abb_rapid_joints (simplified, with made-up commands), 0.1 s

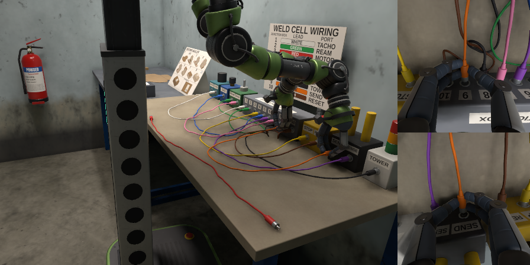R joints 3 4 78 -34 -79 -93, 481 -292 47, -1 11 -99, -9 99 11, 8, tips 0 -16 144, 12 9 145, -12 9 145. L joints -43 25 48 -29 -101 -45, 450 -55 48, 0 0 -100, 0 100 0, 7, tips 0 15 144, 12 -10 145, -12 -10 145. Torso joints 813. Base. Camera -177 -981 436, 29 88 -37, 95 -30 2
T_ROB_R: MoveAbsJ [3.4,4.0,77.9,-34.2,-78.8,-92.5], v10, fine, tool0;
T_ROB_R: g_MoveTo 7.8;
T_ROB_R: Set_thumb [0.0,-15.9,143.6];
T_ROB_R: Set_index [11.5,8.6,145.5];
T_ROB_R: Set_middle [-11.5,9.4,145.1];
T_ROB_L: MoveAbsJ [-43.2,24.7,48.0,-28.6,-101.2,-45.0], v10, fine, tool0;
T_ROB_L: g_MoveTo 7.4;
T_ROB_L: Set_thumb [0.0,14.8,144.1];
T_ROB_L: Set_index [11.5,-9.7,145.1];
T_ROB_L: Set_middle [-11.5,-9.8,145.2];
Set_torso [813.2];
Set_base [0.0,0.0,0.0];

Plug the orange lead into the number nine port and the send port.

T_ROB_R: MoveAbsJ [3.4,4.6,77.1,-34.2,-78.7,-92.4], v40, fine, tool0;
T_ROB_R: g_MoveTo 0.2;
T_ROB_R: Set_thumb [0.0,11.8,129.6];
T_ROB_R: Set_index [11.5,-13.5,133.5];
T_ROB_R: Set_middle [-11.5,-10.7,134.7];
T_ROB_L: MoveAbsJ [-42.9,25.3,46.9,-28.7,-100.7,-45.1], v50, fine, tool0;
T_ROB_L: g_MoveTo 0.5;
T_ROB_L: Set_thumb [0.0,-2.5,136.8];
T_ROB_L: Set_index [11.5,5.2,138.1];
T_ROB_L: Set_middle [-11.5,5.6,137.7];
Set_base [0.0,0.1,0.0];
